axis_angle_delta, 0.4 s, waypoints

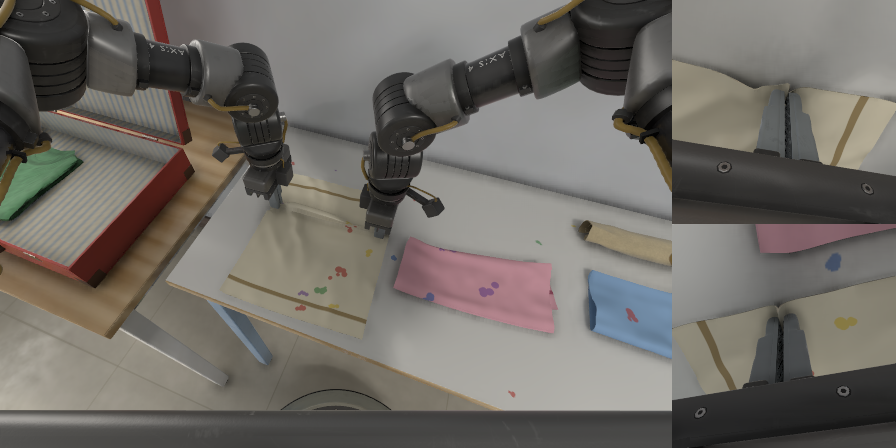R 491 -91 14, 0 -1 -100, -95 32 0, 2. L 566 131 17, 0 0 -100, 95 -32 0, 2. Base. Head 0 55. Camera 120 0 566, 57 0 -82, 0 -100 0

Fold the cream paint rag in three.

right position: 0.1 -0.1 1.0; rotation: 0.44 0.59 -0.67 0.2; gripper: 0.4
left position: 0.0 0.0 0.8; rotation: -0.98 0.05 -0.18 0.2; gripper: 0.3
